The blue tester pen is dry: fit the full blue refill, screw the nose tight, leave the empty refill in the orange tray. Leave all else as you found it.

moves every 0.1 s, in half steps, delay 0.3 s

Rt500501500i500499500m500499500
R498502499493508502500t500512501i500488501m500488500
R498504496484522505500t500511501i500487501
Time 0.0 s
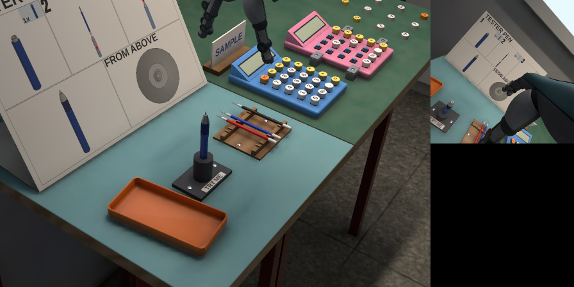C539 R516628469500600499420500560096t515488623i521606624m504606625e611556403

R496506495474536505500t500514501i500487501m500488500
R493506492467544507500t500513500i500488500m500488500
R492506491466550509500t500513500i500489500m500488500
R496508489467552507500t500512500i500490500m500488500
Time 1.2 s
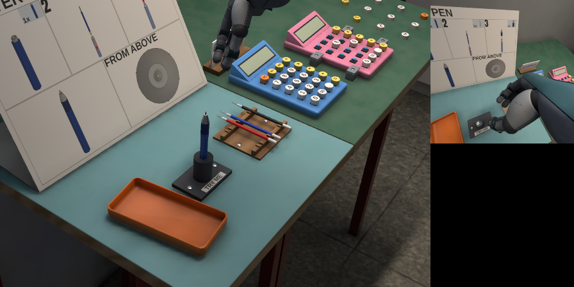C539 R512631462466585460491540591031t515524625i521569626m504570625e607556406

R495508484474556498500t500501500i500501500m500499500
R493508482477558497500m500501501
R495508481478558496500
R494508478479558494500i500501500m500501500
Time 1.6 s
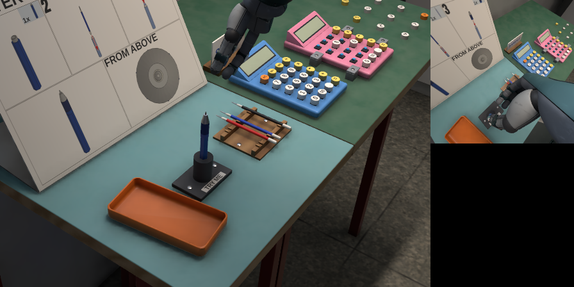C539 R510632458449577461527557578019t516530623i521563624m504566625e605557407

R493510480480558493500
R495510481482560491500
R495512484484560491500
R495514486487560490500
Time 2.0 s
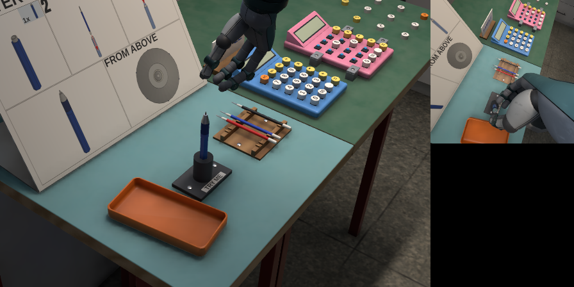C539 R509634455437574474557566549026t515527624i521567625m504567625e602557407

R498518489489560492500
R499520492492562491500
R500518493493556492500
R500516497495546494500
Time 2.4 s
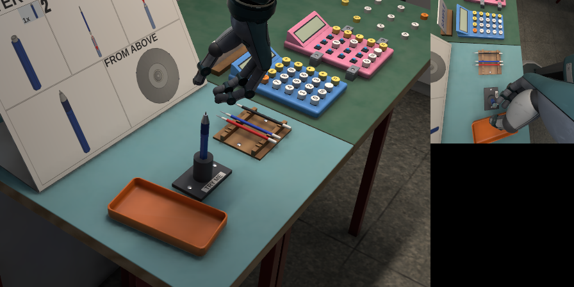C539 R507637452435576495575565512025t515527624i521567625m504567625e598559408

R501510498498528496500
R501504498500512497500
hold
hold
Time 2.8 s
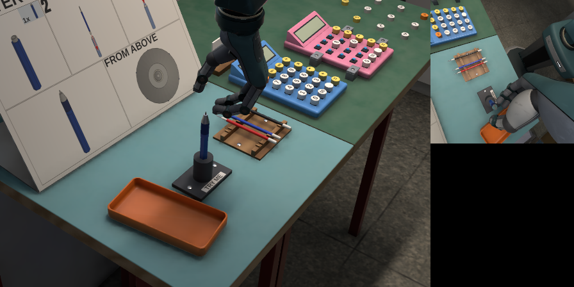C539 R508641452441580515577561480025t515527624i521567625m504567625e594560409

R499500502500496500500
R499502502500484500500
R500504503500468500500
R499506504500448500500
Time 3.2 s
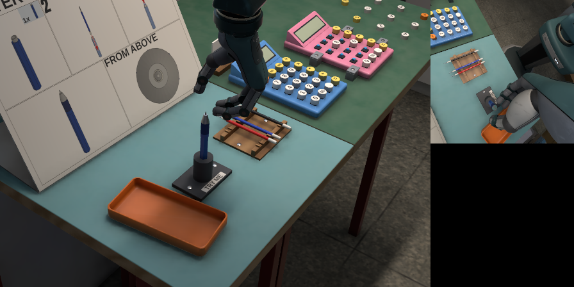C539 R508641452442580517577560478025t515527624i521567625m504567625e593560410

R498508506500430500500
R497512508500416500500
R495512506500410500500
R494512505500416500500
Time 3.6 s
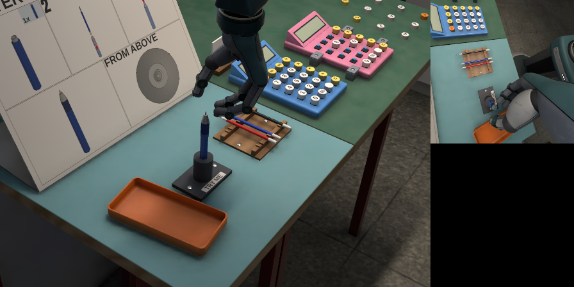C539 R507642452440580499580560501025t515527624i521567625m504567625e593560410

R494510505502426501500
R495506504502442501500
R497504500500460500500
R500504500500480500500
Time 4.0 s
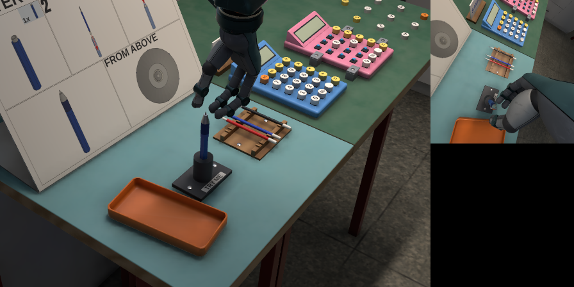C539 R507645452452580464565560547025t515527624i521567625m504567625e591561413

R500500500
R500498500
hold
R500502500500502500500
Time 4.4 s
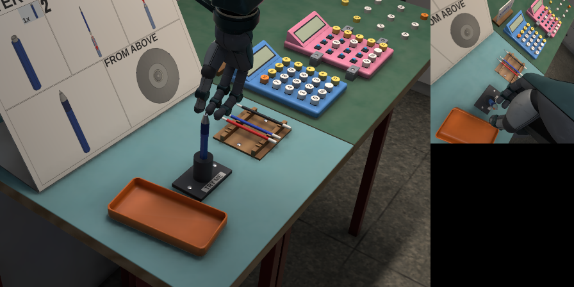C539 R507646452462580453551560562025t515527624i521567625m504567625e589562414

R501502498500516500500
R502504497500532500500
R504508495500552500500
R504512495500568500500
